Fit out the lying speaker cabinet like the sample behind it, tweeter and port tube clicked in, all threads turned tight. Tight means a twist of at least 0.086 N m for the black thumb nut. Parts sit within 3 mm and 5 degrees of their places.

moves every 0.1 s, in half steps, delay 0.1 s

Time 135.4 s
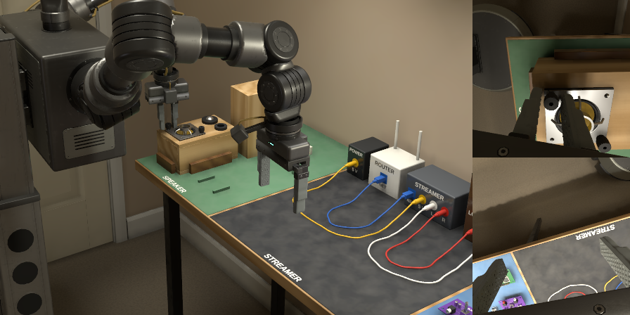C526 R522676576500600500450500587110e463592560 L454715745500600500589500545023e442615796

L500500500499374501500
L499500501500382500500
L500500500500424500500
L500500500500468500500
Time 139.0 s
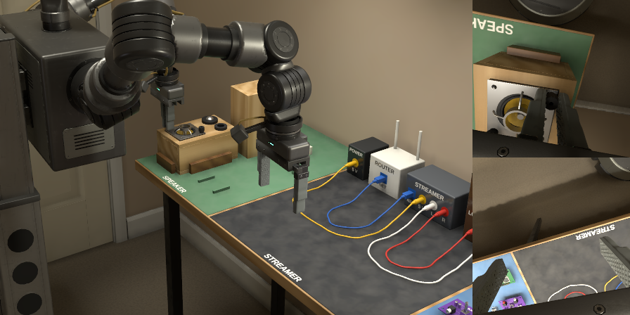C526 R522676576500600500450500587110e463592560 L454715745500600500457500590013e442616797

L500500500500532500500
hold
hold
L500500500500486500510
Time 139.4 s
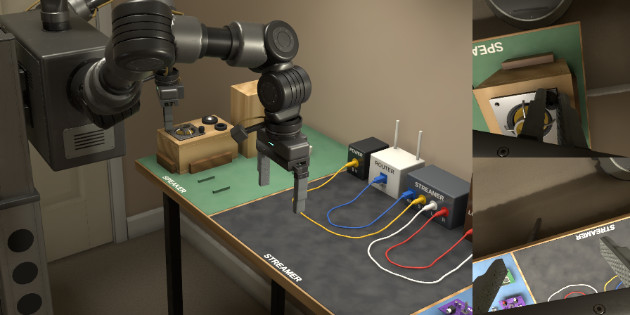C526 R522676576500600500450500587110e463592560 L454715745500600500480500598013e442616797

L500500500500466500500
L500500500500430500500
L500500500500398500500e500494497
L499500501500380500500
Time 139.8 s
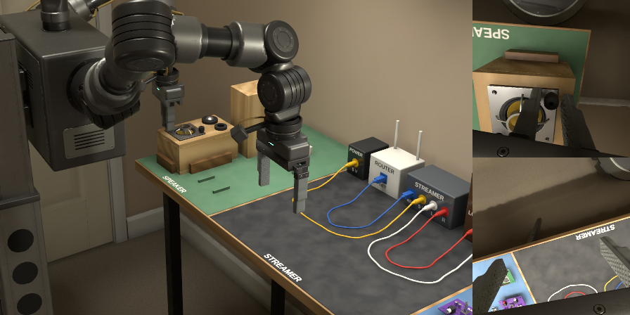C526 R522676576500600500450500587110e463592560 L454715745500600500448500585023e442617797

L499500501500376500500
L499500499500374500500
L500500500500374500500e500496497
L500500500500374500500
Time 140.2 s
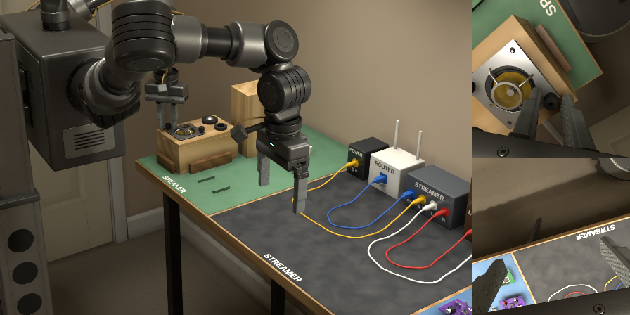C526 R522676576500600500450500587110e463592560 L454715745500600500401500515023e443617797

L500498500500374500500
L499498499500376500500
L499500501500376500500e500496500
L499502501500374500500
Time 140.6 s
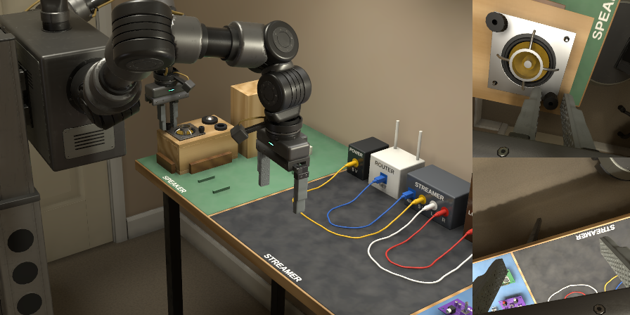C526 R522676576500600500450500587110e463592560 L454715744500600500426500433023e443616797

L500500500500374500500
L500500500500376500500e499498499
L500500500500374500500
L500500500500374500500
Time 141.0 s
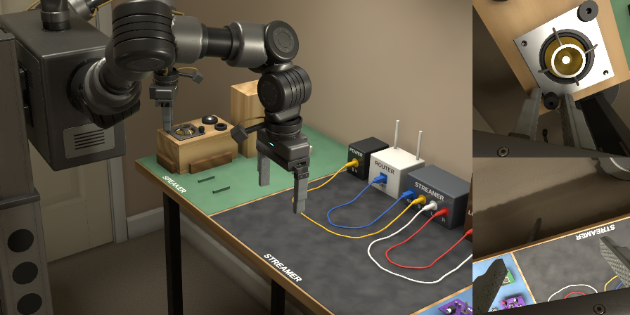C526 R522676576500600500450500587110e463592560 L454715745500600500505500400023e442616797

L500500500500374500500
L500500500500374500500e500496497
L500500500500374500500
L500498500500376500500
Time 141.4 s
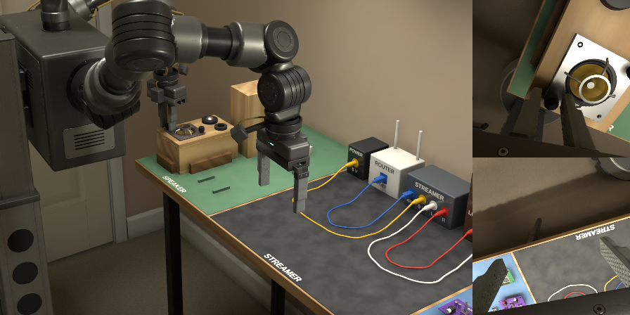C526 R522676576500600500450500587110e463592560 L454715745500600500580500441023e442616797

L500500500500374500500e500498500
L499500501500374500500
L499500501500374500500
L500500500499374501500e500498500
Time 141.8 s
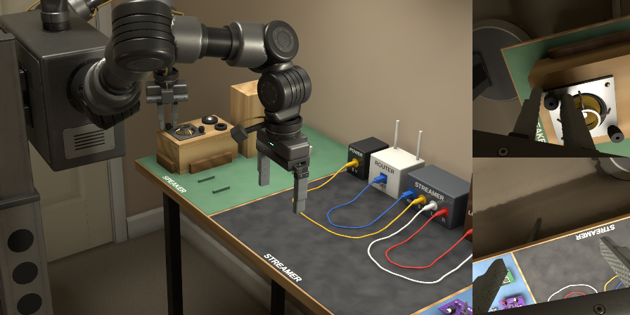C526 R522676576500600500450500587110e463592560 L454715745500600500597499525023e442616796

L500500500499376501500
L500500500500374500500
L499500499500382500500
L500500500500424500500
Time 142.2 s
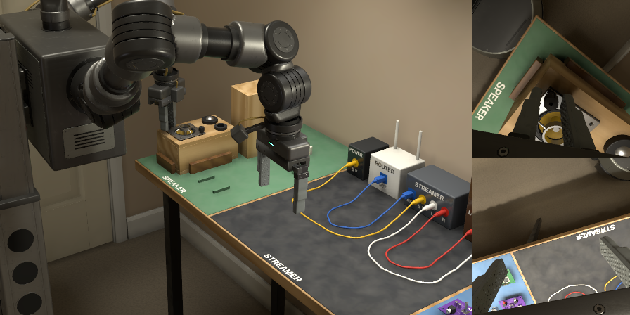C526 R522676576500600500450500587110e463592560 L454715745500600500543500590023e442616797

hold
L500500500500494500500
hold
hold
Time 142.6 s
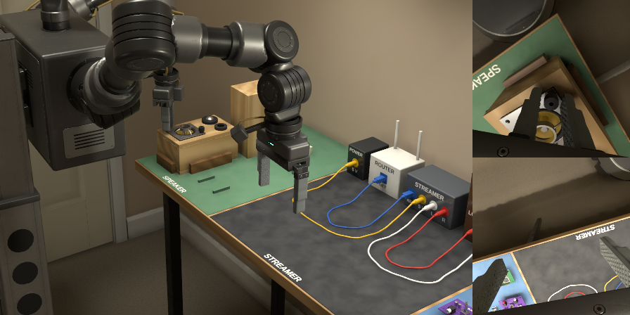C526 R522676576500600500450500587110e463592560 L454715745500600500520500598023e443616797

L499500501500514500476
L499500501500534500500e499494499
L500500500500570500500
L500500500500602500500
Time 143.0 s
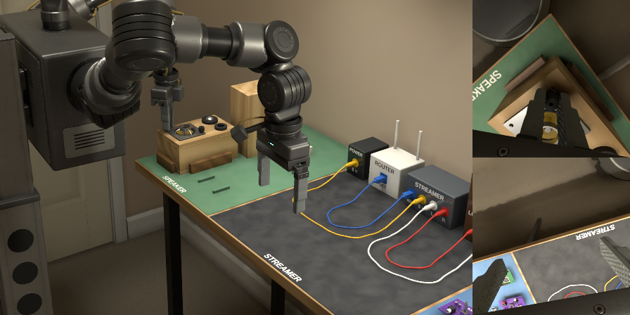C526 R522676576500600500450500587110e463592560 L454715745500600500536500593014e442616797

L500500500500620500500e500500500
L500500500500624500500
L500500500500626500500
L499500499500626500500e500498500
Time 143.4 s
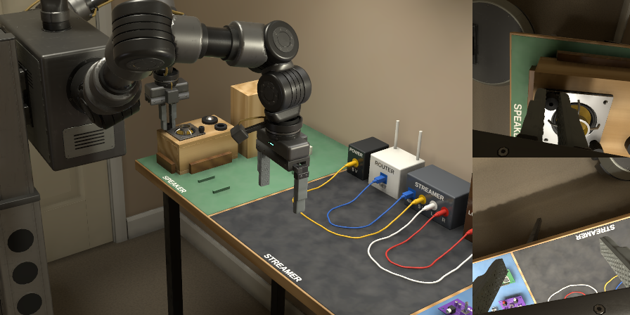C526 R522676576500600500450500587110e463592560 L454715745500600500593500536014e443616796

L499500499500624500500
L499500499500624500500
L499500499500626500500e500500500
L499500499500626500500
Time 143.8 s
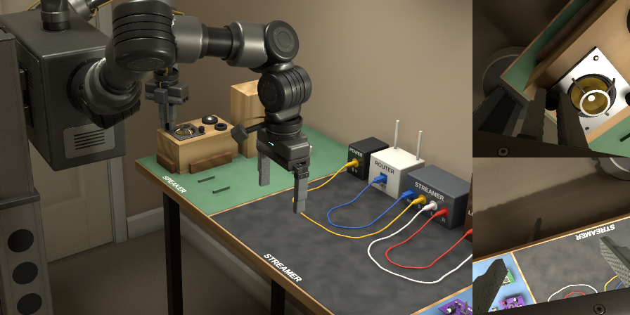C526 R522676576500600500450500587110e463592560 L454715745500600500587500451014e443616797

L499500499500624500500
L499500499500624500500e500498500
L497500500500624500500
L497500500500626500500
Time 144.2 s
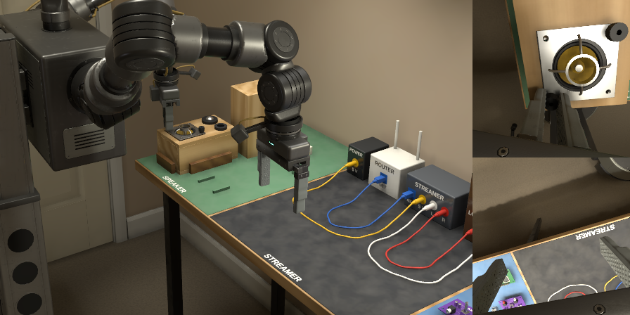C526 R522676576500600500450500587110e463592560 L454715745500600500517500402014e443616797

L497500500500626500500e500500500
L497500500500624500500
L497500500500624500500
L499500501500626500500e500500500
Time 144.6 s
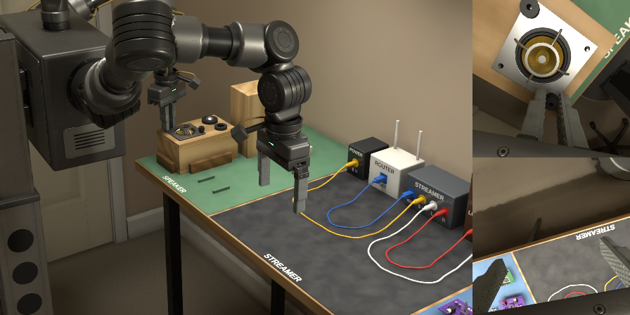C526 R522676576500600500450500587110e463592560 L454715745500600500435500424014e443616796

L499500501500626500500
L499500501500626500500
L499500501500626500500
L499500501500624500500e499496499
